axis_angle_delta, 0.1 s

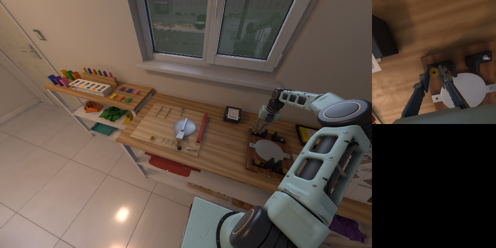R 652 -120 76, 0 0 -100, 0 -100 0, 27. Base. Camera -6 161 730, 62 22 -75, 33 -94 0

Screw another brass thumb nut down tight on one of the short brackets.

position: -0.1 0.0 -0.9; rotation: -0.30 -0.72 -0.63 0.1; gripper: 1.9
base: 0.0 0.0 0.0
